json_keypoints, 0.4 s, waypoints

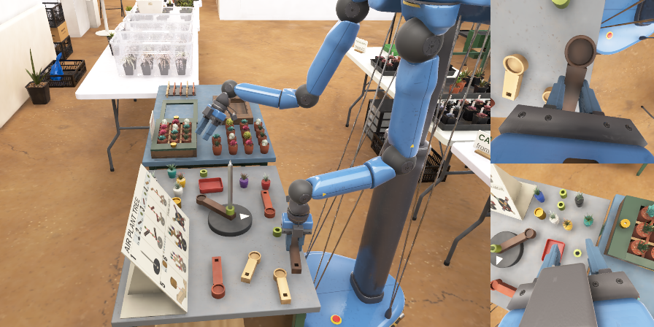R 611 -331 211, 57 27 -78, 42 -91 0, 51. L 351 231 72, 0 0 -100, -98 18 0, 29. Base. Camera 687 1136 989, -15 -83 -53, -99 16 2
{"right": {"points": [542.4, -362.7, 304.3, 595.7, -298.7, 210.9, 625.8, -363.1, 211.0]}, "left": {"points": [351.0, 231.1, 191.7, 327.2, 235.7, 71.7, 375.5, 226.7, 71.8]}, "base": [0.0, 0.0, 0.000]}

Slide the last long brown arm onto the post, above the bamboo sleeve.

{"right": {"points": [542.9, -362.8, 304.0, 596.1, -298.8, 210.6, 626.2, -363.2, 210.7]}, "left": {"points": [389.1, 211.8, 239.1, 375.8, 224.1, 119.0, 403.6, 199.9, 119.1]}, "base": [-0.1, -0.1, 0.000]}
